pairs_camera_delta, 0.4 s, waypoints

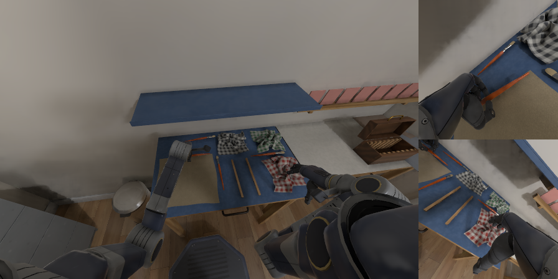R 344 178 538, 0 66 75, -15 -74 65, 96, tips 15 -12 123, 21 106 124, 4 106 125, -13 107 122, -28 104 102. L -106 92 744, 0 66 76, 13 75 -65, 2, tips 18 -34 106, 19 -57 108, 6 -45 64, -10 -43 57, -22 -41 52. Base. Head -9 49. Camera 1442, 0 -66 -75

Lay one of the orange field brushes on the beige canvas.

R: position x=+0 y=+0 z=+0 rotation rx=+0.1 ry=+0.0 rz=+0.0 | L: position x=-12 y=+43 z=-38 rotation rx=-0.2 ry=+0.0 rz=+0.1 grip=-2 thumb thumb_x=+0 thumb_y=-3 thumb_z=-1 index index_x=+0 index_y=+3 index_z=-1 middle middle_x=+0 middle_y=+0 middle_z=+0 ring ring_x=+0 ring_y=+0 ring_z=+0 little little_x=+0 little_y=+0 little_z=+0 | head pan=-0.1 tilt=+0.0
